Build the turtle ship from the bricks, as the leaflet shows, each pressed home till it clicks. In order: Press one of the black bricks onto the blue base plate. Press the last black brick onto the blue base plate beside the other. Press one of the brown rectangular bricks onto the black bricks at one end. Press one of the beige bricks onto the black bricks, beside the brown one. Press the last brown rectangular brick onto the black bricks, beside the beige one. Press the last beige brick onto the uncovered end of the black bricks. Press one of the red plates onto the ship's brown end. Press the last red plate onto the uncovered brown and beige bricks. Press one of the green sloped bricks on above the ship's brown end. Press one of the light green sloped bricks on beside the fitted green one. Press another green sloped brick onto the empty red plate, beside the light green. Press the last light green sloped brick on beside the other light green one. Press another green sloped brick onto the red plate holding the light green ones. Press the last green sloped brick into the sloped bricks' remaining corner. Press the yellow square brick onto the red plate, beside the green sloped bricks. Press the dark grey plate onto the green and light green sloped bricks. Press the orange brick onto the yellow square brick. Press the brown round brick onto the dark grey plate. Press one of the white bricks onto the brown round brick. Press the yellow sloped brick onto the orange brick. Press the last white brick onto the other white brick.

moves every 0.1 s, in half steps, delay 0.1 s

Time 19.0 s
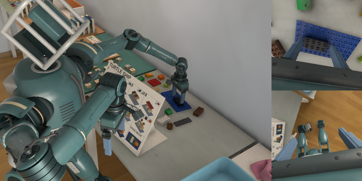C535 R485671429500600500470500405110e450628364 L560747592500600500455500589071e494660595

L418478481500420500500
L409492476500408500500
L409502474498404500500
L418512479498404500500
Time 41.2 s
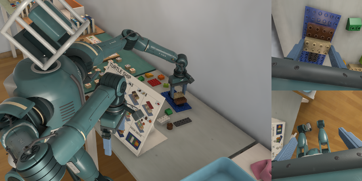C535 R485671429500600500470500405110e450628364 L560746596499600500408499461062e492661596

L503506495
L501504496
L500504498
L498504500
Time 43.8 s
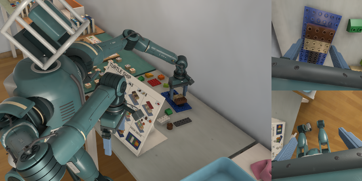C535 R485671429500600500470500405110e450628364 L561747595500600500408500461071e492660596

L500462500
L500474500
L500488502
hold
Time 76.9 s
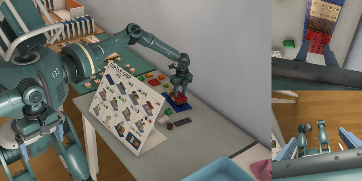C535 R430671420500600500428500431110e368628380 L562743592500600500592500539038e497650589

L500516500
L500522500
L500528500
L500534500
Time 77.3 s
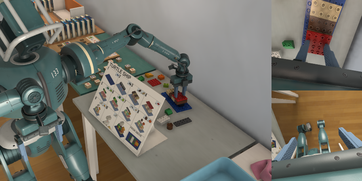C535 R429671420500600500428500431110e368628380 L562743592500600500592500539038e498651589

L500538500
L500544500
L500548500
L500546500
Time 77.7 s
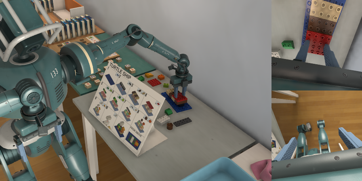C535 R429671419501600500428500431110e368628380 L562743592500600500592500539038e498651588

L500546500
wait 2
L500548500
L500550500501500504500
L500552500
L500554500
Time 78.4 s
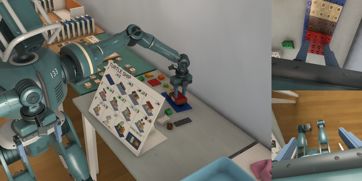C535 R429671419501600500428501431110e368628380 L562743592500600500592500539038e499652588

hold
hold
L500532500
L498510501500500500500
L497494503
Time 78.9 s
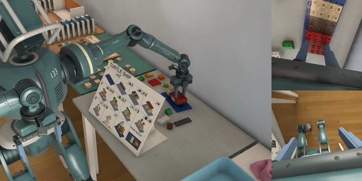C535 R429671419501600500428500431110e368629380 L562743592499600500592501539038e499652588

L492478507500498500533
L479468521502496499500
L462472538500494500500e466470524
L452490552500494500500e461474526
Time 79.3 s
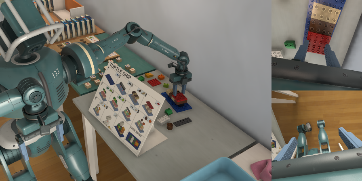C535 R430671420500600500428500431110e368628380 L559739595500600501591500541051e493646592

L451506553499494498500
L460510540500494500500
L474506525500496500500
L489504512500498500500
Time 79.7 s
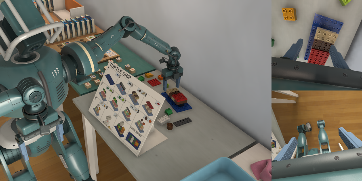C535 R430671420500600500428500431110e368628380 L550739605500600500589500545071e488642595

hold
hold
L500500500
B499500500
B492505500
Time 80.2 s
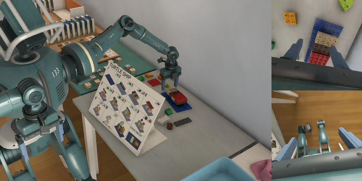C535 R430671420500600500428500431110e368628380 L549739606500600500589500545071e487642595

B480513500
B468521500
B460526499
B459527499
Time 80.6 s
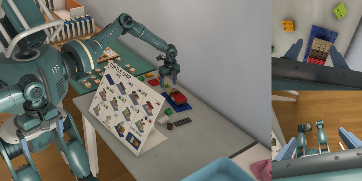C535 R428671431500600500428500431110e365628394 L547739617500600500589500545071e485642609

B464523499
B476516500
hold
hold
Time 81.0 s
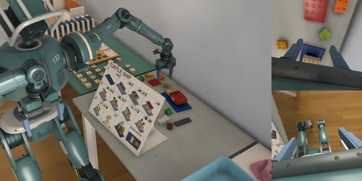C535 R424670447500600499427500431110e362628406 L544740632500600500589500545071e483642622

hold
hold
hold
hold
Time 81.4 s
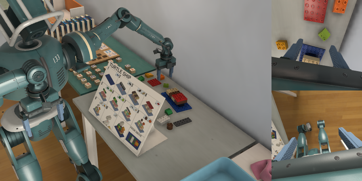C535 R425671446500600500428500431110e363628406 L544739632500600500589500545071e483642622

hold
hold
hold
L489506512500498500500
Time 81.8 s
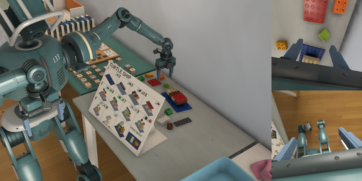C535 R425671446500600500428500431110e363628406 L544739632500600500589500545071e483642622

L475514527500496500500
L456524546500494500500
L443532560500494500500
L449532555500494500500
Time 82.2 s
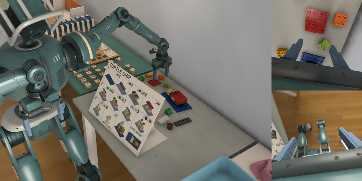C535 R425671446500600500428500431110e363628406 L536744641500600500587500549071e480642624

L463530540500494500500
L480524520
L492518507500498500500
hold
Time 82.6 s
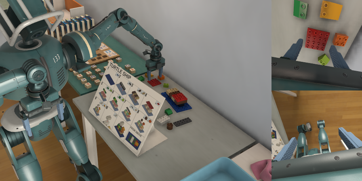C535 R425671446500600500428500431110e363628406 L531749646500600500586500551071e479644624

hold
hold
L500514500
L500528497e507520499
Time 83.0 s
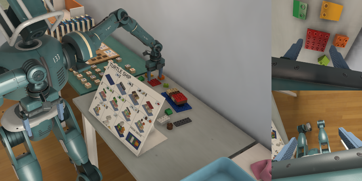C535 R425671446500600500428500431110e363628406 L530751647500600500586500551071e480645624

L500530497
L500522500
L500516500
L500512500
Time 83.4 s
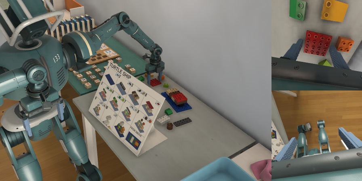C535 R425671446500600500428500431110e363628406 L531755646500600500586500551071e481648624

L500508500
hold
hold
L500500500500500500479
hold
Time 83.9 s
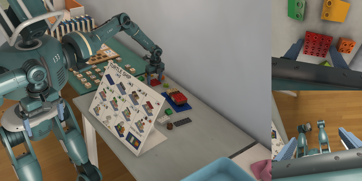C535 R425671446500600500428500431110e363628406 L531757646500600500586500551071e482649623

hold
hold
hold
hold
L500486500
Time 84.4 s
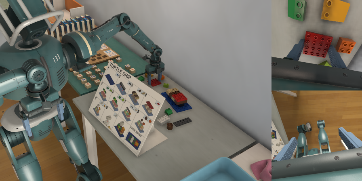C535 R425671446500600500428500431110e363628406 L531757646500600500586500551063e482649623

L502472499
L505458493
L513450481
L527446455500504500500
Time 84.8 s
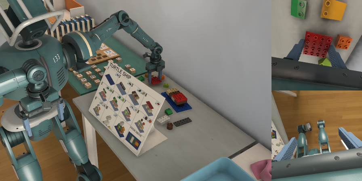C535 R425671446500600500428500431110e363628406 L531751646500600500586500551063e480646624

L543446434500506500500e500474494
L551446421500508500500e506482492
L554446416500508500500e512488490
L551466419500508500500e522500486
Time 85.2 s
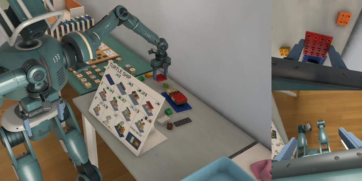C535 R425671446500600500427500431110e363628406 L539740633500600500588500548063e480640623

L552488420498508501500e531518484
L551506421498508501500
L549516426499508498500
L537522442500506497500
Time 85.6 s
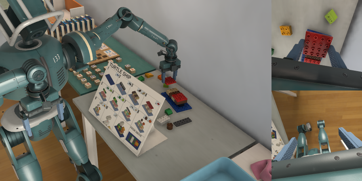C535 R425671446500600500428500431110e363628406 L550736616499600500590501543063e486642619

L524524463500504500500
L511520485500504500500
L505514496
L500506500
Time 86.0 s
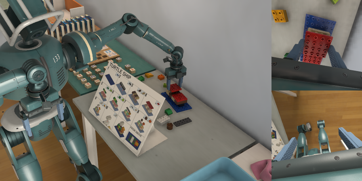C535 R425671446500600500428500431110e363628406 L556741607500600500592500539063e492648616

hold
hold
hold
L498502501
L498506501
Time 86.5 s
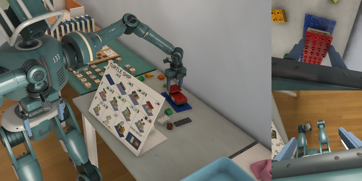C535 R425671446500600500428500431110e363628406 L556741607500600500592500539063e492648616

L498512501
L500514500
L500512497
L502506496
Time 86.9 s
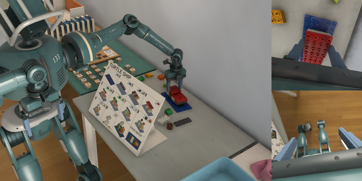C535 R425671446500600500428500431110e363628406 L556744607500600500592500539063e493649615

L502504499
hold
L501504502
L501506502
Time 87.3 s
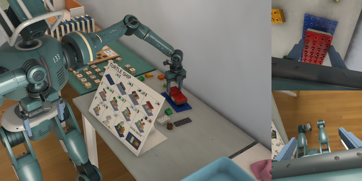C535 R425671446500600500428500431110e363628406 L556745607500600500592500539063e493649615

L500510500
L500514500
L500520500
L500526500501500502500
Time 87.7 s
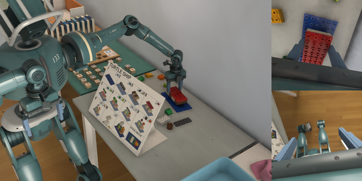C535 R424671446500600500428500431110e363628406 L556745607500600500592500539063e493650615

L500530500
L500536500
L500540500
L499540498
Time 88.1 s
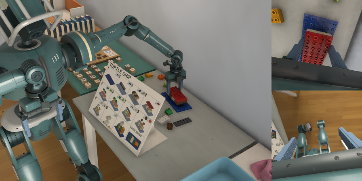C535 R424671446501600500427500431110e363628406 L556746607500600500592500539063e494650614

hold
hold
hold
hold
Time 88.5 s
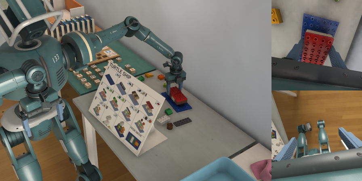C535 R424671446500600500428500431110e363628406 L556748607500600500592500539063e494651614

L499514498
L499506498
L499502498
L499500498501500502510
L499500498501500502509
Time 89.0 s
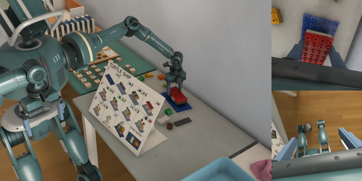C535 R425671446500600500428500431110e363628406 L556748607500600500592500539063e494651614

L500500500
hold
L500498500
L500486500
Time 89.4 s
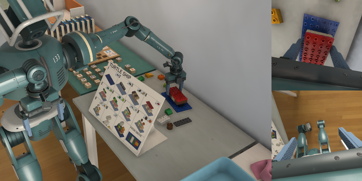C535 R425671446500600500428500431110e363628406 L556748607500600501592500539072e494651614

L498472501
L498468501
L500474500500500500466
L501486502
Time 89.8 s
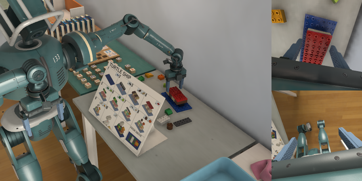C535 R425671446500600500428500431110e363628406 L556742607500600501592500539072e493648615

L500496503497500500500
hold
L500502500
L502506499
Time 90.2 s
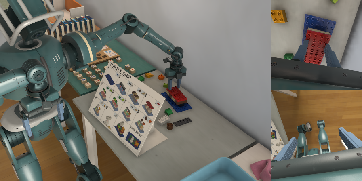C535 R425671446500600500428500431110e363628406 L556741607500600500592500539038e492648616

L500510500
L500514500
L500516500
L500516500
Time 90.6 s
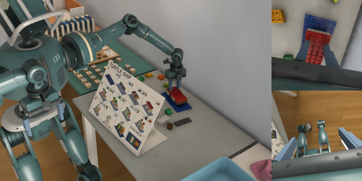C535 R425671446500600500428500431110e363628406 L556743607500600500592500539038e493648615

L499522498
L499528498
L499534498
L499540498
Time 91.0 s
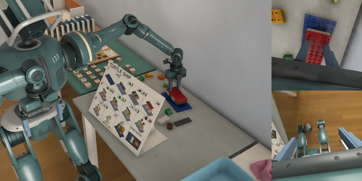C535 R424671446501600500428500431110e363628406 L556743607500600500592500539038e493649615

L499544498
L499548498
L499548498
hold
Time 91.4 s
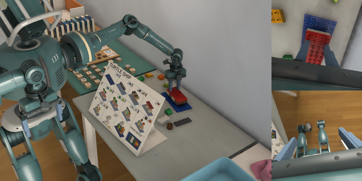C535 R424671446501600500427500431110e363628406 L556743607501600500592499539038e493649615

hold
L499550498500500503500
L499552498501500504500
hold
L499554498
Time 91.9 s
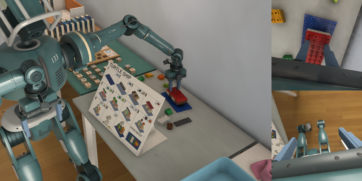C535 R424671446501600500427501431110e363628406 L556743607500600500592500539038e494650614

hold
hold
L500532500
L498510501
L495494504500502500500
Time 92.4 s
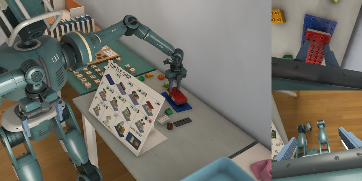C535 R424671446500600500428500431110e363628406 L556743607499600500592501539038e494650614

L489478512499508498507
L469468532499524498500e469468522
L447470554500542500500e452460531
L430480574500558500500e441460536
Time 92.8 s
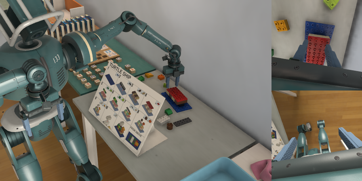C535 R425671446500600500428500431110e363628406 L552739612499600500596501527045e490645617

L419492586500568500500
L413510589500570500500
L411524590500572500500
L416530589500574500500e440504528
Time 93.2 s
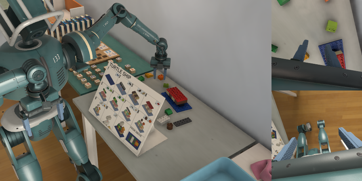C535 R425671446500600500428500431110e363628406 L534738630500600500598500479045e477638624

L417530588500572500500e438516530
L422530581500572500500e441524527
L430528572502572499500e447524522
L450526552502562499500e463526516
